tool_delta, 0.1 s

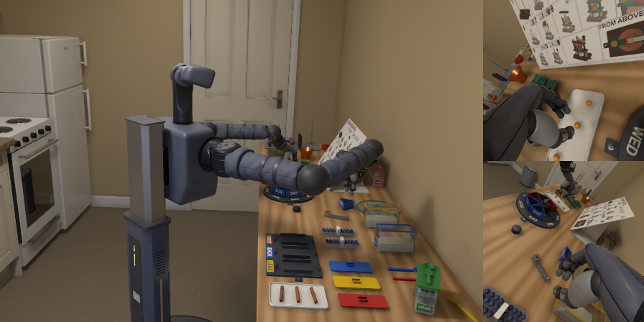R 424 591 1591, -3 100 6, -9 -6 99, 15, tips 15 32 124, 23 62 126, 7 62 125, -10 40 66, -22 39 59. L 256 683 2123, 3 100 2, -74 4 -67, 20, tips 15 -29 125, 23 -64 125, 7 -64 125, -9 -40 66, -22 -39 60. Base. Camera 744, 1 29 96, 100 -3 0

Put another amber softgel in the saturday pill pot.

R500500500500500500501i500500500m500500500r500500500l500500500 L501500505500500500501t500500500i500500500m500500500r500500500l500500500 B500500500
